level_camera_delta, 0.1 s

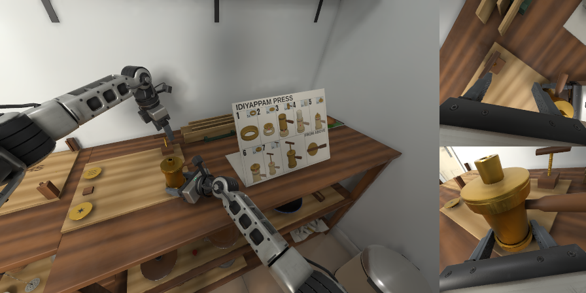R -152 452 382, -81 41 43, 47 0 88, 69. L -207 328 520, 13 98 18, 70 3 -72, 81. Base. Camera 480, 0 61 80, 100 0 0

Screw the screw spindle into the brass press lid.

R500500500500500500490 L492499520503462498500 B500500500
